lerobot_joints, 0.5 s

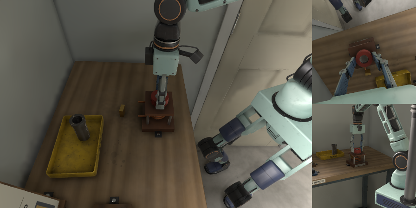R joints -6 25 -32 93 15 66 172, 505 -153 119, 0 0 -100, 37 93 0, 61. Torso joints 274. Camera 702 217 561, -29 -58 -76, -92 38 6
{"j1.pos": -6.4, "j2.pos": 25.2, "j3.pos": -32.3, "j4.pos": 93.2, "j5.pos": 14.6, "j6.pos": 65.7, "j7.pos": 172.3, "grip.pos": 44, "t1.pos": 273.7}

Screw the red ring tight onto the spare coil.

{"j1.pos": -4.7, "j2.pos": 24.7, "j3.pos": -29.6, "j4.pos": 93.3, "j5.pos": 12.8, "j6.pos": 65.3, "j7.pos": 159.4, "grip.pos": 48, "t1.pos": 273.8}
